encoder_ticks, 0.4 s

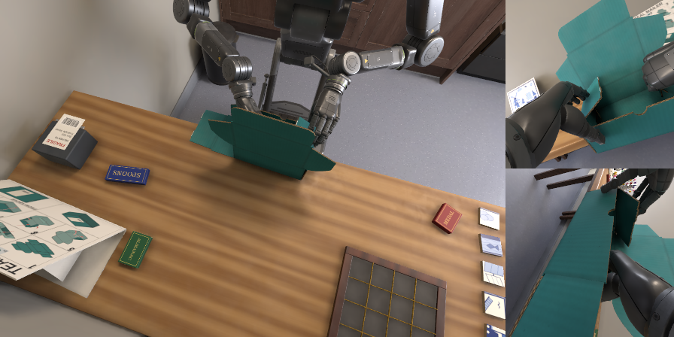R joints 15 34 -49 108 9 -39 -27, 444 -92 853, 68 -16 -72, 27 96 4, 0, tips 8 40 122, 17 52 124, 7 45 62, -10 43 56, -22 42 51. L joints -1 30 -45 123 -34 -53 72, 389 90 905, 51 -20 -84, -86 -5 -51, 86, tips 14 2 126, 18 -100 126, 4 -98 126, -13 -96 122, -27 -92 108. Torso joints 390. Base. Camera 852 40 1590, -40 -10 -91, -28 96 1
2223,2430,1490,3280,2156,1602,1737,0,8,40,122,17,52,124,7,45,62,-10,43,56,-22,42,51,2034,2389,1537,3447,1657,1440,2862,86,14,2,126,18,-100,126,4,-98,126,-13,-96,122,-27,-92,108,390,0,0,2048

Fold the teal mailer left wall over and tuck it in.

2228,2427,1478,3251,2171,1610,1731,0,19,70,107,23,24,107,7,45,63,-10,43,56,-21,41,52,2145,2411,1497,3443,1852,1342,2701,83,15,1,126,21,-97,127,4,-98,126,-13,-96,122,-27,-96,106,390,0,0,2048
